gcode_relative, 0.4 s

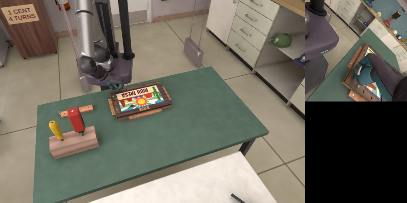R 298 110 894, 0 0 -100, -41 91 0, 0, tips 15 37 124, 16 59 125, 7 44 72, -10 41 64, -22 39 57. Base. Camera 1136 291 1675, -69 1 -73, 2 100 0

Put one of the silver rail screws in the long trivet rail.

G91 G1 X0.0 Y0.0 Z0.0 A0.0 B0.0 C0.0 S2.3
M100 (thumb) 0.0 -5.1 -0.3
M100 (index) -0.1 5.0 0.6
